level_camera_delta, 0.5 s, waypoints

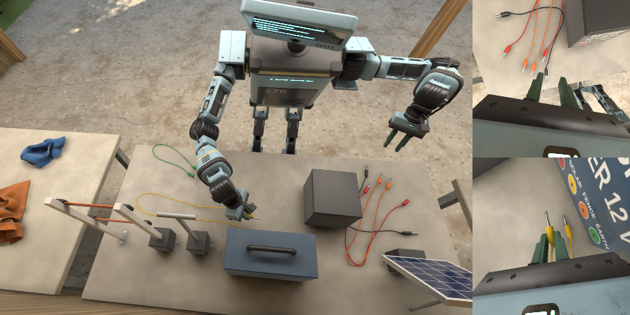R 22 923 278, 40 91 -13, -31 -1 -95, 13. L 568 764 489, -18 94 -30, -87 -1 49, 31. Base. Camera 997, -2 86 50, 100 2 0

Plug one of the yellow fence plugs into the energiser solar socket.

R543498502501566500487 B500500500
